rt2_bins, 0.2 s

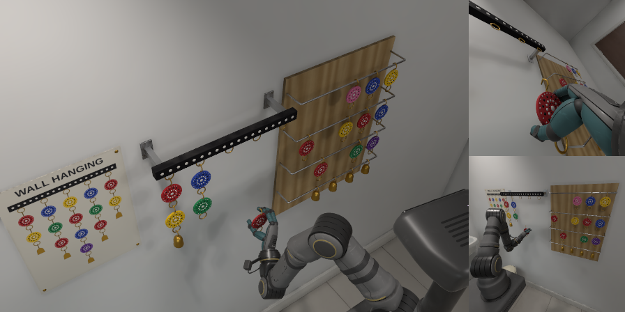R 517 98 1050, 100 0 -1, 1 -76 65, 36, tips 13 13 104, 17 62 105, 3 61 105. Base. Camera -203 653 2167, 60 -40 -69, -55 -84 1

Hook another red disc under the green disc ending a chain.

0 128 165 130 128 128 128 186 128 128 128 128 128 128 128 128 128 128 128 128
